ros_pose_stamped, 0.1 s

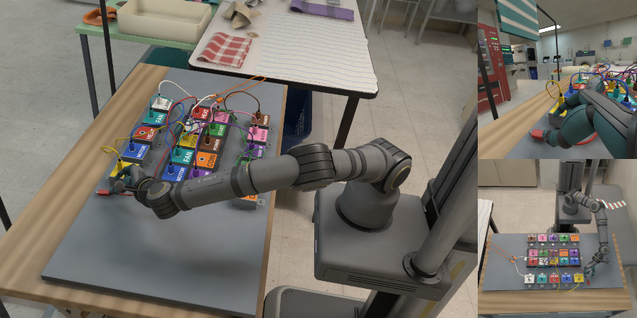R 697 84 65, 79 -5 -62, 6 -99 16, 17, tips 13 19 104, 13 60 105, 6 37 62. Base. Camera 344 777 780, 6 -77 -63, -99 -15 9
pose: {position: {x: 0.6966, y: 0.0838, z: 0.0650}, orientation: {x: 0.897, y: 0.064, z: 0.434, w: 0.058}}
gripper: {position: 0.0167}
thumb: {thumb_x: 0.0130, thumb_y: 0.0189, thumb_z: 0.1040}
index: {index_x: 0.0131, index_y: 0.0595, index_z: 0.1051}
middle: {middle_x: 0.0055, middle_y: 0.0368, middle_z: 0.0620}
base: {forward: 0.0000, left: 0.0000, turn_left: 0.000}

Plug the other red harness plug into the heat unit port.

pose: {position: {x: 0.7141, y: 0.0852, z: 0.0448}, orientation: {x: 0.893, y: 0.082, z: 0.437, w: 0.069}}
gripper: {position: 0.0133}
thumb: {thumb_x: 0.0130, thumb_y: 0.0220, thumb_z: 0.1035}
index: {index_x: 0.0131, index_y: 0.0555, index_z: 0.1045}
middle: {middle_x: 0.0047, middle_y: 0.0367, middle_z: 0.0613}
base: {forward: 0.0000, left: 0.0001, turn_left: 0.000}
